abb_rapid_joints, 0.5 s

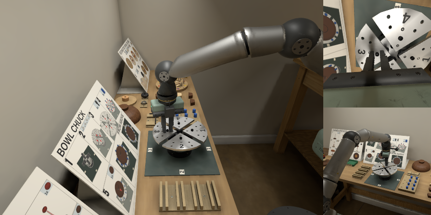R joints -1 54 -16 62 14 66 63, 702 -83 105, 0 0 -100, -98 -22 0, 14. Torso joints 498. Base. Camera 715 541 556, 1 -87 -50, -100 0 -2
MoveAbsJ [-0.7,53.5,-15.6,62.1,13.6,66.1,63.0], vmax, fine, tool0;
g_MoveTo 13.8;
Set_torso [497.8];
Set_base [0.0,0.0,0.0];

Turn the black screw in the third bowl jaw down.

MoveAbsJ [5.9,52.6,-2.4,62.3,2.0,65.1,6.2], vmax, fine, tool0;
Set_base [0.1,0.1,0.0];
